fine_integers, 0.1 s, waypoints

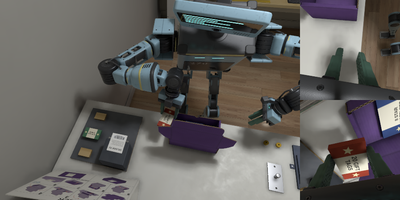R 436 -199 949, 29 -10 -95, 33 94 1, 58. L 444 182 948, 2 -54 -84, -96 23 -17, 26. Base. Camera 924 -173 1812, -54 -12 -83, -11 99 -7
43650,-19861,94894,4785,27913,-677,5782,44366,18203,94845,16535,-21921,6573,2624,0,0,0

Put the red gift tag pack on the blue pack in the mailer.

44670,-11799,93971,3971,28064,-497,5451,44369,18271,94859,16528,-21969,6568,2625,-10,13,0
